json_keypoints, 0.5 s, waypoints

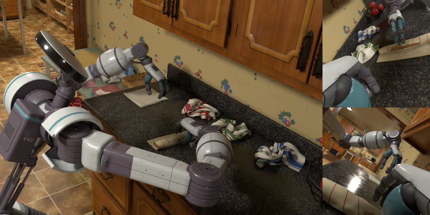R 683 -118 955, 7 56 -83, 10 82 56, 33, tips 21 31 153, 30 85 154, 6 85 154. L 751 192 1036, 0 0 -100, -42 91 0, 45, tips 21 -26 153, 30 -91 155, 6 -91 154. Base. Camera -399 -1274 1957, 56 68 -47, 79 -61 6
{"right": {"points": [674.9, -184.2, 1054.1, 680.2, -139.4, 939.8, 685.6, -95.8, 969.4], "thumb": [21.5, 31.5, 152.9], "index": [29.9, 85.1, 154.4], "middle": [5.8, 84.6, 154.1]}, "left": {"points": [751.7, 192.1, 1156.2, 737.4, 221.5, 1036.3, 764.8, 162.7, 1036.1], "thumb": [20.9, -25.6, 152.8], "index": [29.6, -90.7, 154.7], "middle": [5.8, -91.0, 154.5]}, "base": [0.0, 0.0, 0.000]}

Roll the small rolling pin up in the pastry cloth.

{"right": {"points": [674.9, -184.3, 1044.1, 680.3, -139.5, 929.7, 685.6, -95.7, 959.5], "thumb": [21.6, 30.7, 153.5], "index": [29.9, 84.2, 153.9], "middle": [5.7, 84.3, 154.1]}, "left": {"points": [751.3, 192.1, 1156.1, 737.1, 221.6, 1036.2, 764.6, 162.6, 1036.1], "thumb": [21.1, -25.4, 152.8], "index": [29.5, -90.8, 154.7], "middle": [5.8, -91.1, 154.4]}}
